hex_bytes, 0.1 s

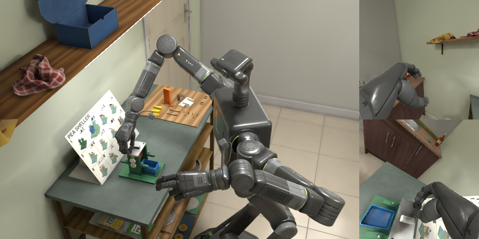R -279 1216 1416, 0 100 0, -50 0 -87, 19, tips 15 30 124, 23 64 125, 6 65 125, -10 42 57, -22 41 52. L -61 875 848, -67 65 35, 73 50 47, 61, tips 15 -8 124, 24 -85 125, 6 -85 125, -10 -40 66, -21 -39 59. Base. Camera 1382, -2 59 80, 100 3 0

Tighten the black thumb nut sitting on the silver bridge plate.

80080080080080186FF3980382F7EC8047ED7FD8017EB7F98008008008008008007FB7FE8008008008005BC800800800800800800800800800800800800800800800800800800
